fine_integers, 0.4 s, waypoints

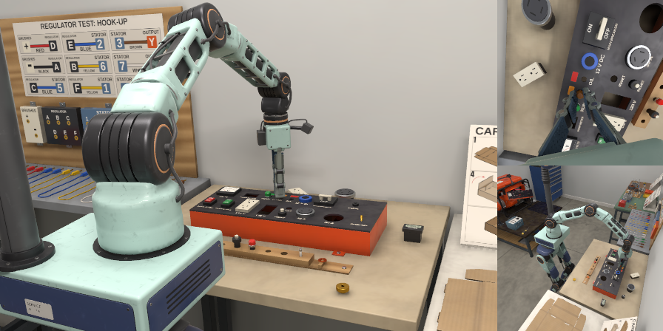R 669 38 89, 0 0 -100, -86 -50 0, 15. Base. Camera -578 -494 560, 86 43 -28, 43 -90 -6
66923,3769,8935,-27203,15666,-34,1525,0,0,0

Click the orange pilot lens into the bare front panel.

66888,3854,7715,-27197,15671,-38,727,1,1,0
